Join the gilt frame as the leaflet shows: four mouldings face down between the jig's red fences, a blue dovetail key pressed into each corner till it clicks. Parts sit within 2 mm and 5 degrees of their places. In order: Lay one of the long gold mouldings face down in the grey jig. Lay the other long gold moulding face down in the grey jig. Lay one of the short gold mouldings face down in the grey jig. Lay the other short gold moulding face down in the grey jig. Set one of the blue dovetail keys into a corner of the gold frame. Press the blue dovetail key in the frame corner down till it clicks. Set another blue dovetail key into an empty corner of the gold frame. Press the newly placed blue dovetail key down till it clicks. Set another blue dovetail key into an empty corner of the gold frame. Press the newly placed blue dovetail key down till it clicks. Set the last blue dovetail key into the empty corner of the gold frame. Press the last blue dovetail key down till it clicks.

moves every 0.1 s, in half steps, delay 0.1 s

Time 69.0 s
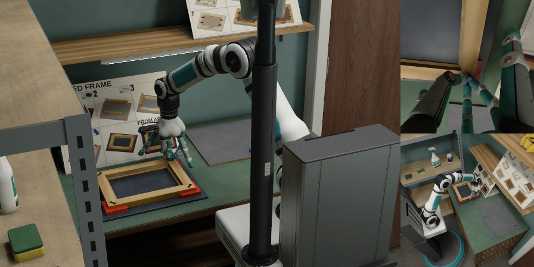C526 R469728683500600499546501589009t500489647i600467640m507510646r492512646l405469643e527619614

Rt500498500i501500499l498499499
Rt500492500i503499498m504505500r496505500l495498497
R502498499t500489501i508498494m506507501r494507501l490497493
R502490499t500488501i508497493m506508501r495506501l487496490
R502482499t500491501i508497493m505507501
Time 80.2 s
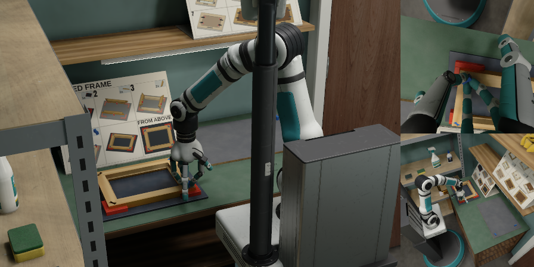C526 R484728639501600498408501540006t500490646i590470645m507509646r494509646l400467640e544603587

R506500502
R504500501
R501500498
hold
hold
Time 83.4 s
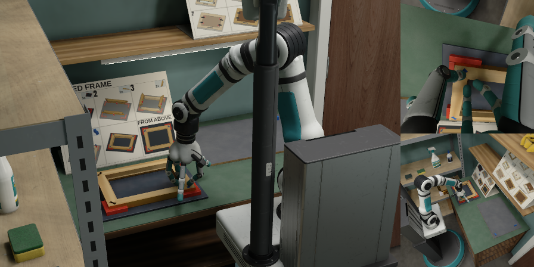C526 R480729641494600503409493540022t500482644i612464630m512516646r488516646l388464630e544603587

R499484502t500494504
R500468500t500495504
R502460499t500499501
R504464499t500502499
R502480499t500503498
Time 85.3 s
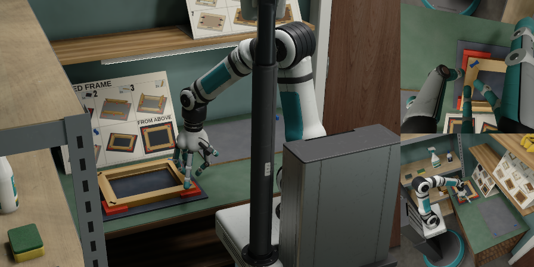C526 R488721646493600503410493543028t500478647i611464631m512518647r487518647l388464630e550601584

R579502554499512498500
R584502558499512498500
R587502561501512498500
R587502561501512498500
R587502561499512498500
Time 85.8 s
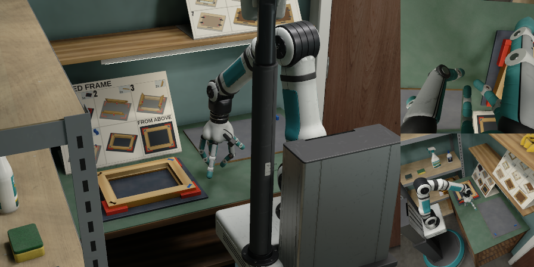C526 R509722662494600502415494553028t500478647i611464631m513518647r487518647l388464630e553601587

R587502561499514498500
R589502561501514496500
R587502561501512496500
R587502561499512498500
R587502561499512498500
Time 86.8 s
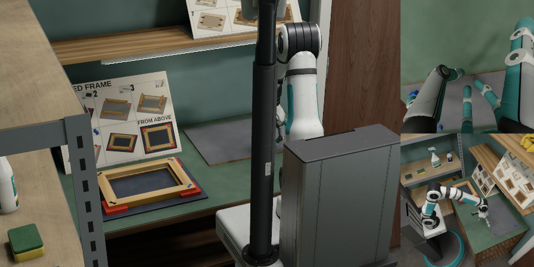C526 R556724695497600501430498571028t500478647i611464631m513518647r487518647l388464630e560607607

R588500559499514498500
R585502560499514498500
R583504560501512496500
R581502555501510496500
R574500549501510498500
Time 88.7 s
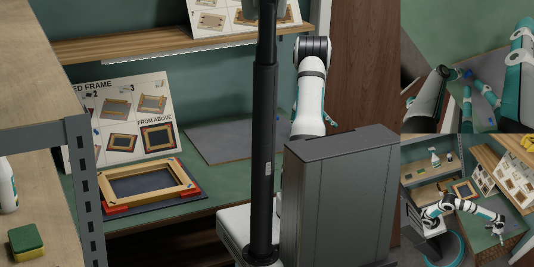C526 R592729721500600500444500583028t500478647i611464631m513518647r487518647l388464630e573623631

R499498498
hold
hold
R499506498502502501500t500503500m499498500r501498500l499500499
R497514497t500506500m497496500r503496500
R497516497m497496500r503496500
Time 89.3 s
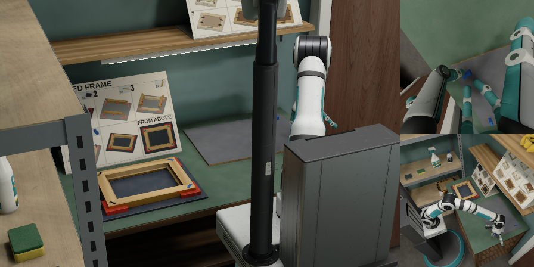C526 R591730721500600500445500583026t500479647i611464631m512517647r488517647l388464630e573623630

R499516498t500506500m497495500r503495500
R501512498t500506500m497495500r503495500
R501506498t500506500m497495500r503495500
Rt500506499m496495499r504495499
Rm496495499r504495499
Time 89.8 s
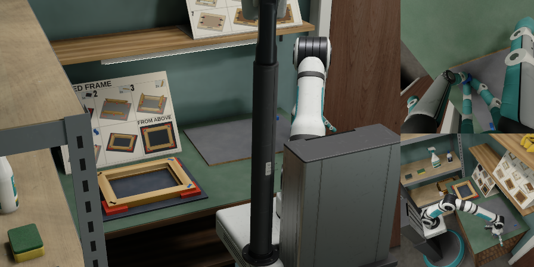C526 R591733721500600500445500583010t500488647i611464631m508511647r492511647l389464631e573624632

Rm498498498r502498498
Rt500506497i500500499m497496497r503496497l500500499
R501496498t500510494i497501503m495494495r504494495l503501503
R499488498i494502505m495493495l506502505
R497476497t500510494i493502505m495492495r505493496l506502505
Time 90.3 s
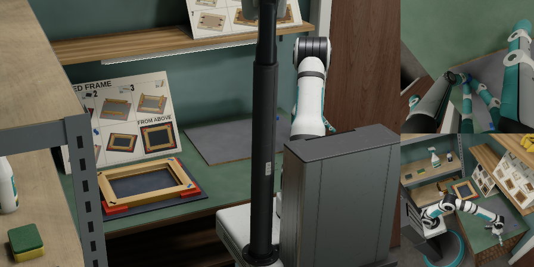C526 R591733721500600500445500583007t500490647i608465633m507510647r493510646l392465634e573624631

R487462494t500509495i494502505l506502505
R474456489500498500500i494502504l506502504
R445466481500494500500i494502504r504493496l504501503
R420482472500492500500
R404492466500492500500i495502503
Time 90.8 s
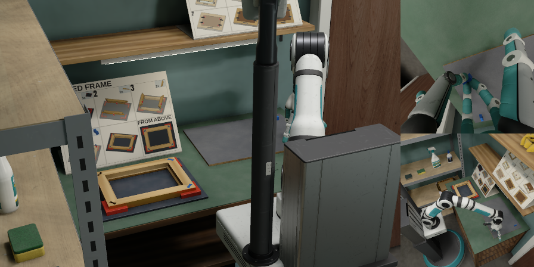C526 R582725718500600500443500582006t500490647i599468640m507509647r493509647l402468641e570619627

R396496464500492500500i495502503
R393498465500490500500
R394500463500490500500
R396500464499490502500i497501501m496492496
R396498464499490502500
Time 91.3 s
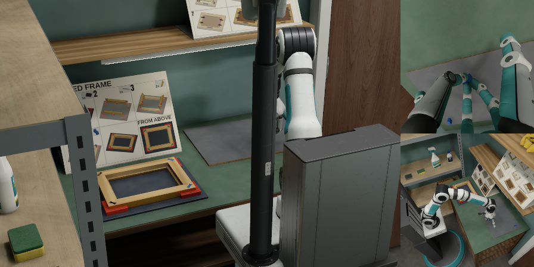C526 R554724709501600501436500577006t500490647i594470643m507509647r493509647l400468640e560613619

R395498466499490502500
R394498463499492502500i497500501m496492495
R396500464499492502500
R396500464500490500500
R395498466500490500500
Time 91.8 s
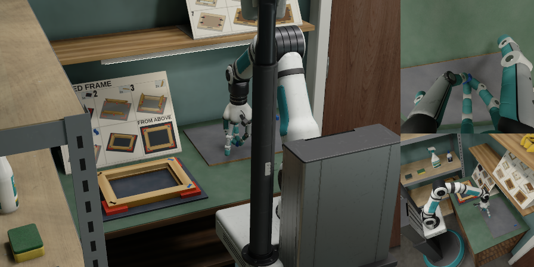C526 R525725699500600501430500571006t500490647i589471645m507509647r493509647l400468640e550611614

R395498466499490502500
R395498466499490502500
R396498464499492502500
R396500464499492502500
R398500464499490502500
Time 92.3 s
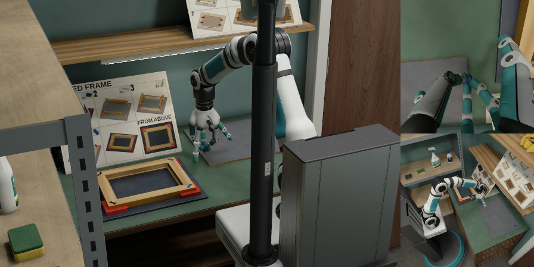C526 R496724690501600501424500565006t500490647i589471645m507509647r493509647l400468640e540612612

R398498464499490502500
R397498466499490502500
R397500466499490502500
R396500464499490502500
R396498464499492502500
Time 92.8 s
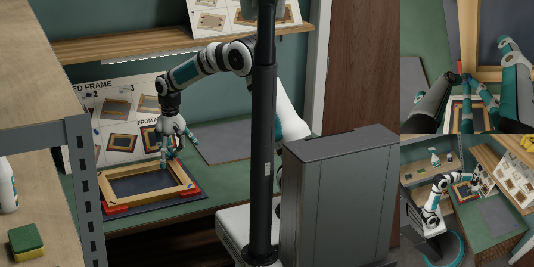C526 R467725681500600500418500557006t500490647i589471645m507509647r493509647l400468640e528616612

R398498464499492502500
R398498464500490500500
R395498466500490500500
R395498466499490502500
R400498465499490502500
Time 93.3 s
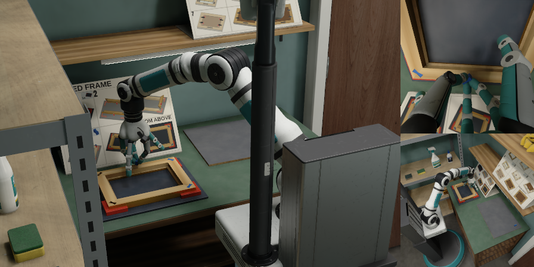C526 R438725671501600500413501550006t500490647i589471645m507509647r493509647l400468640e514625611

R405498466499492502500
R411500470499492502500
R424500474499492502500
R442502478
R462504486501496502500
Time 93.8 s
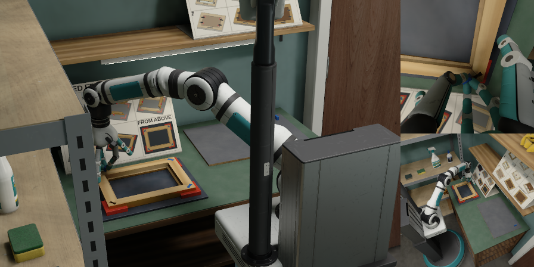C526 R414725663501600500410501543006t500490647i589471645m507509647r493509647l400468640e499639611

R479506492
R491504495
hold
hold
hold
hold
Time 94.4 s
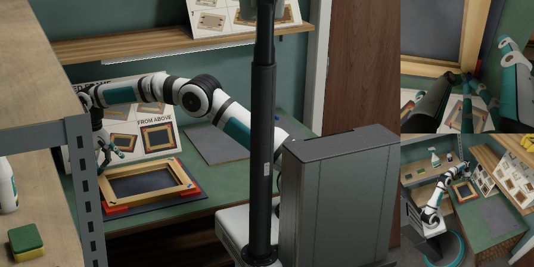C526 R409727662500600500409500542006t500490647i589471645m507509647r493509647l400468640e496644611

Rm497492496r503493496
hold
R504496499
R506496500
hold
hold
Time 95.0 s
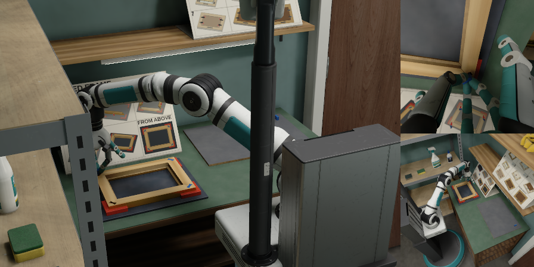C526 R410727662500600500409500542006t500490647i589471645m507509647r493509647l400468640e496643611

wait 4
R503498497500500494500
R503500497499500489500
R501502496501500490500
R502502499502500492500
R501500496
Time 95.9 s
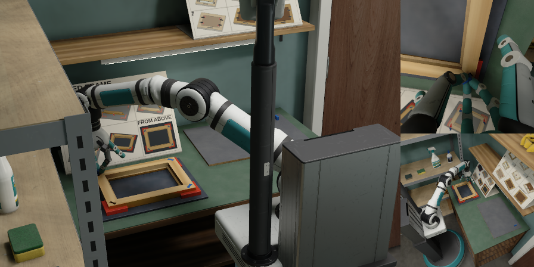C526 R410727662506600500409505542006t500490647i589471645m507509647r493509647l400468640e494647611

R499500498
R499498498
R499498498499500502500
R502498499497500510500
R506500500494500513500
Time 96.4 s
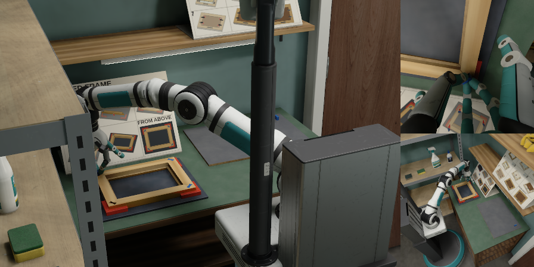C526 R409728662507600500409506542006t500490647i589471645m507509647r493509647l400468640e492649611

R506500500495500509500
R506498500499500504500
R506498500m497491495
R506498500
hold
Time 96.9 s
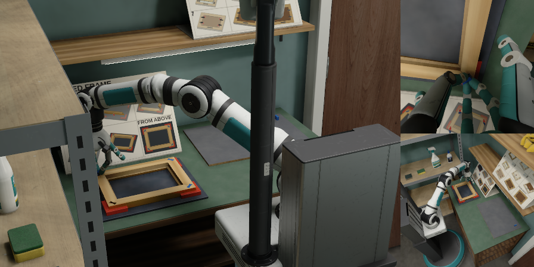C526 R410728662501600498409501542006t500490647i589471645m507509647r493509647l400468640e495644611

R502498499
hold
hold
R502500499t500505497m499496497r501497498
Rt500501500m500500501r500499500
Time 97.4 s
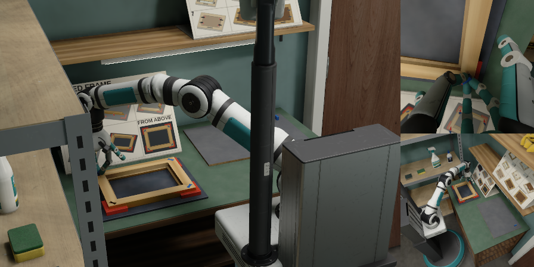C526 R410728662501600498409502542006t500490647i589471645m507509647r493509647l400468640e495644612

R502500499t500499500m500501500r500501500
Rm501501500r499501500
R502502499t500499500
Rt500499500m501501500r499501500
Rt500494500i502500499m504504500r497504500l499500499
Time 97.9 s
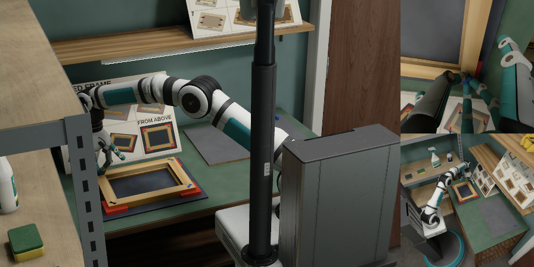C526 R410728662501600498409501542009t500488647i589471645m507510647r493510647l400468640e495645612

R502500499t500490500i512496494m506507500r494508500l494498495
R502492499t500489499i516495491m506508500r493509500l495498496
R502482499t500491499i515495490m505507500r494508500l488496490
R500474500501500502500t500498500i511497492m501502500r499501500
R496476501503500505500t500502500i509497492m499499500r502498500l492497493
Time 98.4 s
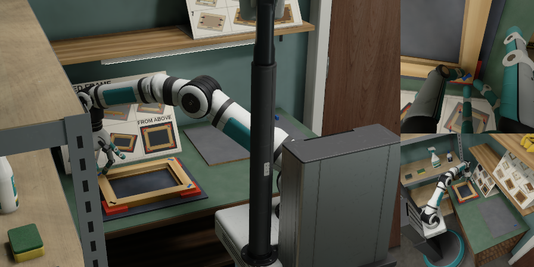C526 R410727662501600498409502542029t500477646i603466637m513517646r486519646l398467638e495644612

R489486503506500508500
R484498506508500510500t500502500i503499497
R488508507506500510500i504499496m499499500
R493512504i504499496
R498514501501500502500
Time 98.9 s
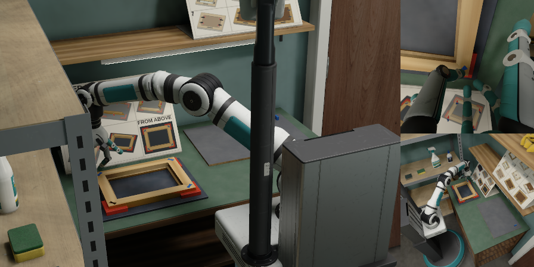C526 R406725663494600502409494542025t500479646i609464632m512516646r488517646l393465635e496643611

R500514500i504499496
R504514499i504499496
R504514499
R502518499
R500520500t500498502
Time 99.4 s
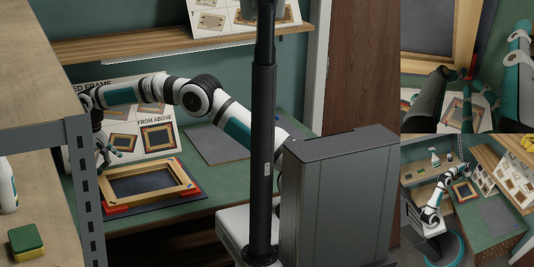C526 R406728664493600503409492542023t500481645i609465632m512516646r488517646l393465635e496644611

R500520500
Rt500497503
R500510500t500496503
R500500500t500495504
R500484500t500495504
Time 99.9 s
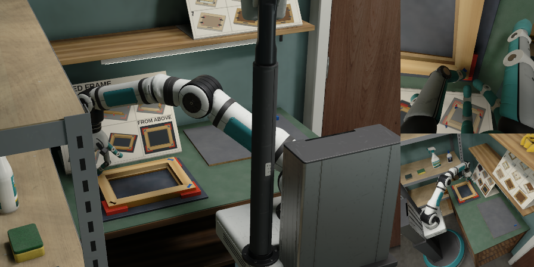C526 R406728664494600503409493542023t500482645i609465632m512516646r488517646l393465635e495644611

R502468499t500495503
R502458499t500498501
R504460499t500501498
R504476499t500503498
R502490499
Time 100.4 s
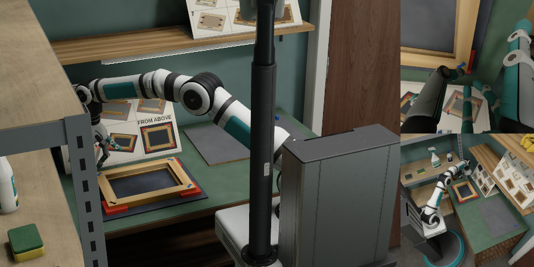C526 R405721664493600503409493542025t500478647i609465632m512516646r488517646l393465635e497642610

hold
hold
Rt500498500i505498496m501502500r499501500l495499496
Ri498501502l505502504
Rt500498500i492502507
Ri487504510l513504509
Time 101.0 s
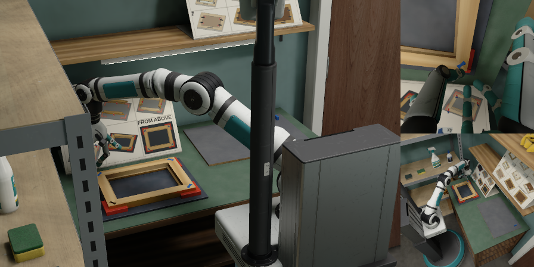C526 R405721664493600503409493542027t500478647i610464632m513517646r488517646l394466636e497642610

Ri487504509l513504509
Ri487504509l513504508
Ri486505508l510503505
Ri486505507l510503505
Rl508503503
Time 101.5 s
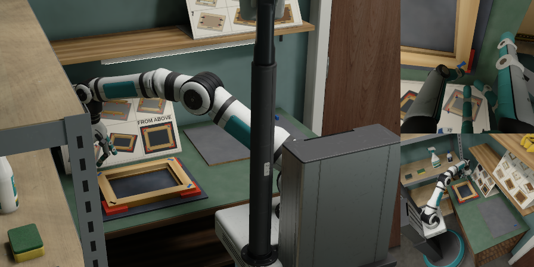C526 R405721664493600503409493542028t500478647i590471646m513518646r487518646l413472648e497642610

Ri499500501l507502503
Rl504501501
Rl505502501
Ri506498497l494498497
Ri506498497l501500500
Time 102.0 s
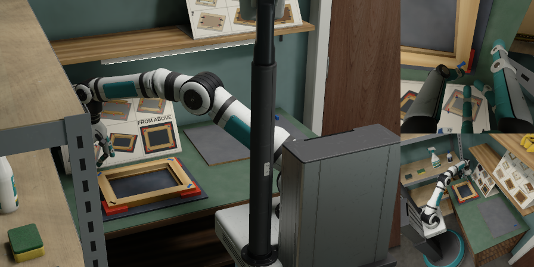C526 R405721664493600503409493542028t500478647i583473650m513518646r487518646l423475651e497642610

Ri502500499l507502502
Rl509503503
Rl507503502
Ri502499499l504502501
Rl503501500
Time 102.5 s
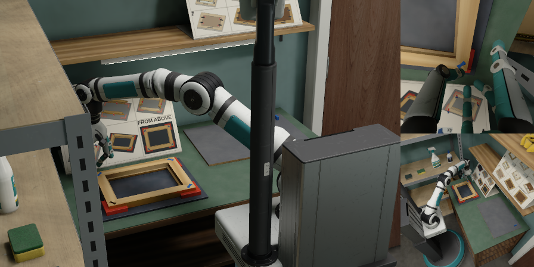C526 R405721664493600503409493542028t500478647i581474650m513518646r487518646l429477653e497642610

Rl503501500
Rl503501500
Rl504501500
Rl504501500
Rl504501500
Rl504501500
Ri506498497l494498497
Rl504501499
Ri503499499l505502500
Rl509503500
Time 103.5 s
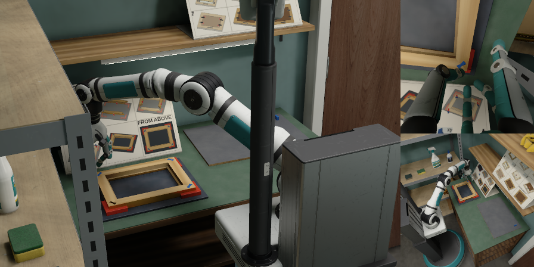C526 R405721664493600503409493542028t500478647i583473650m513518646r487518646l435479651e497642610

Ri501500500l508503500
Ri498501501
Rl505502499
Ri499500500l504501499
Rl504501499
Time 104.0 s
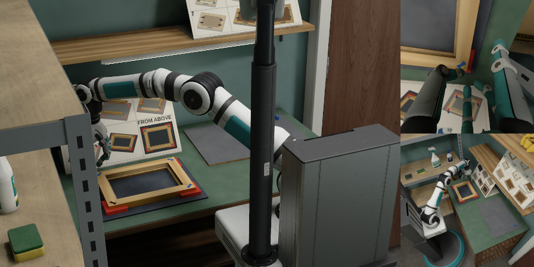C526 R405721664493600503409493542028t500478647i582473650m513518646r487518646l446483652e497642610

Ri502499499l504501498
Ri505498498l504501498
Rl504501498
Ri504499498l504501498
Ri506498497l504502498
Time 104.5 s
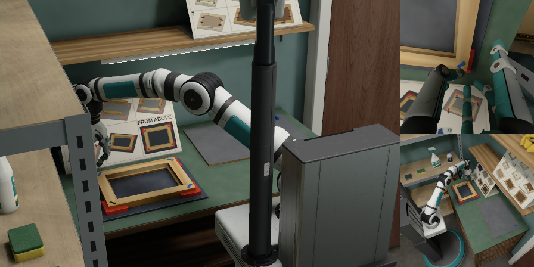C526 R405721664493600503409493542028t500478647i583473650m513518646r487518646l452484649e497642610

Rl504501498
Ri494502502l502501499
hold
Ri491503503
Ri493502502
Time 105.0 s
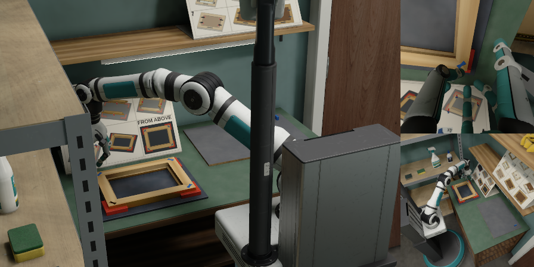C526 R405721664493600503409493542028t500478647i581474650m513518646r487518646l457486647e497642610

Ri493502502
Ri493502501
hold
Ri495502500
Ri494502500
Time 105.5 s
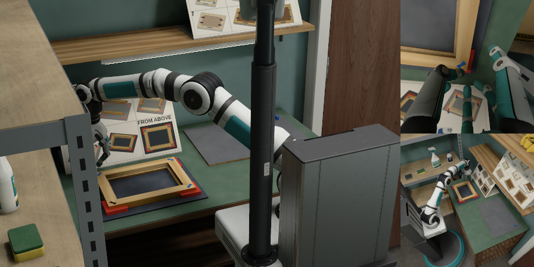C526 R405721664493600503409493542028t500478647i570477652m513518646r487518646l457486647e497642610

Ri494502500
Ri494502500
Ri506498497
Ri494502500
Ri493503500
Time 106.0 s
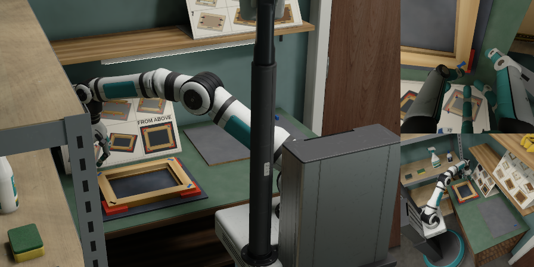C526 R405721664493600503409493542028t500478647i566479651m513518646r487518646l457486647e497642610

Ri489504500
Ri493502500
Ri494502499
Ri495502499
Ri495501499
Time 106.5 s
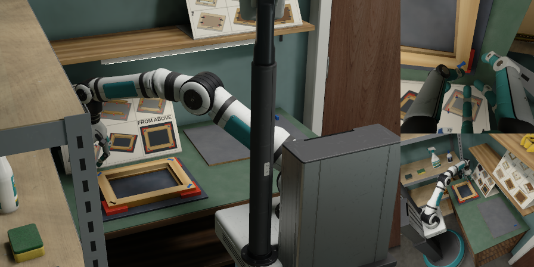C526 R405721664493600503409493542028t500478647i554483651m513518646r487518646l457486647e497642610

Ri495501498
Ri496501498
Ri496501498
Ri496502498
Ri495502498
B500499500
B500492500
B500479500
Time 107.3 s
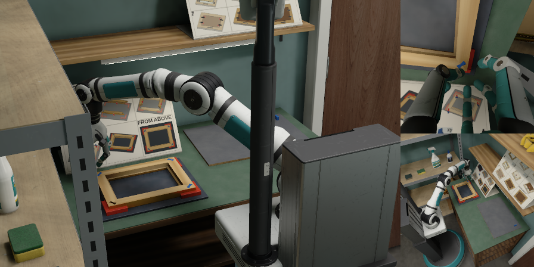C526 R405721664493600503409493542028t500478647i544486647m513518646r487518646l457486647e497642610

B500464500
B500452500
B500444500
B500441500
B500443500
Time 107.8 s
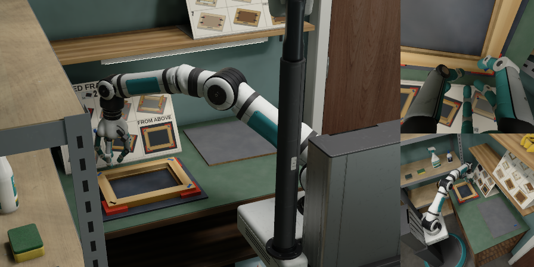C526 R425721671493600503409492542028t500478647i543486647m513518646r487518646l457486647e516641617

B500449500
B500459500
B500473500
B500488500
hold
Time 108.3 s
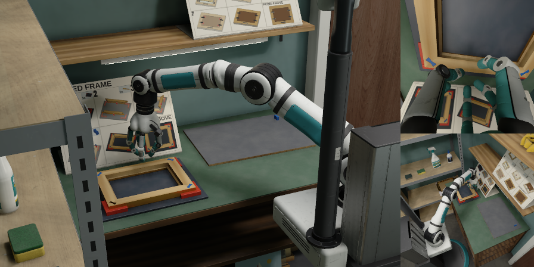C526 R448721679493600503409492542028t500478647i543486647m513518646r487518646l457486647e539642625

hold
hold
hold
R515496504
R525498507
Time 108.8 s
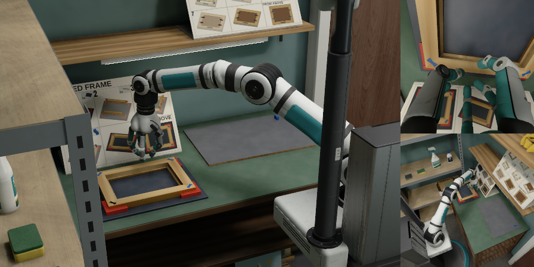C526 R448721679493600503409493542028t500478647i543486647m513518646r487518646l457486647e539642626

R540498513
R555498519
R574496526
R587498532
R598498537
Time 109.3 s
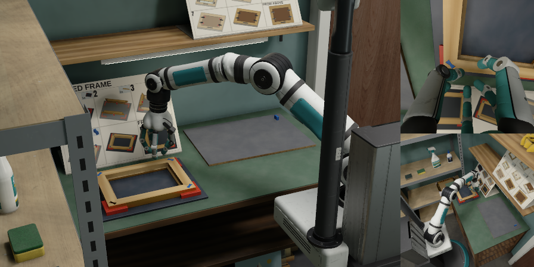C526 R460721683493600503409492542028t500478647i543486647m513518646r487518646l457486647e547633626

R604498538
R608498539
R608498539
R605498541
R605498541
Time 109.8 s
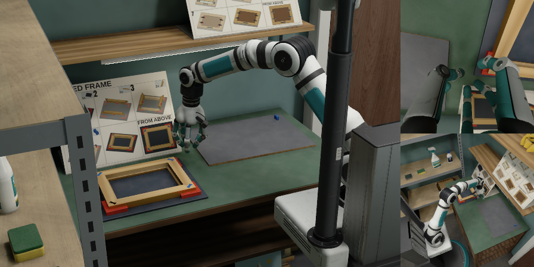C526 R487721694493600503409492542028t500478647i543486647m513518646r487518646l457486647e562622627

R606498539
R608498539
R606498539
R605498541
R605498541
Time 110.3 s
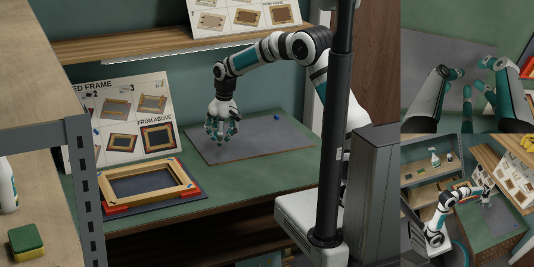C526 R515721705492600503409492542028t500478647i543486647m513518646r487518646l457486647e574616628

R608498539
R606498539
R605498541
R605500542501498498500
R603500548501496498500
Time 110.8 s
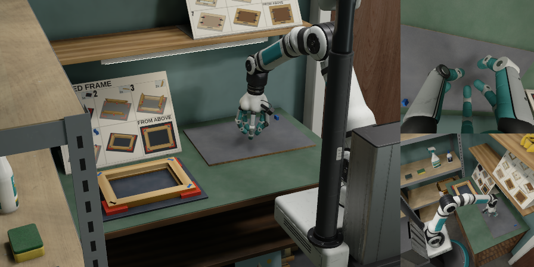C526 R543721716492600503409492542028t500478647i543486647m513518646r487518646l457486647e585614631

R595502556502490499500
R585504568503482497500
R571506581503472497500
R556508594503466495500
R535512601503458495500
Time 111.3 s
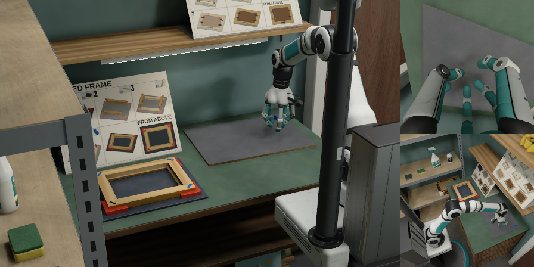C526 R567723734493600503404493528028t500478647i543486647m513518646r487518646l457486647e592619641

R518514604503452495500
R508512602505450495500
R502510594505454495500
R500510579505460495500
R499510564505468497500
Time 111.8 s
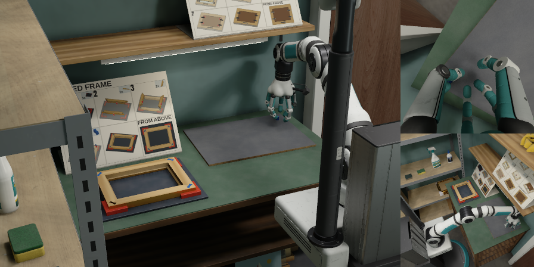C526 R572726761497600503401497486028t500478647i543486647m513518646r487518646l457486647e592641661

R499506543503478497500
R502506525502488499500
R501502511502494501500
R501500502
hold
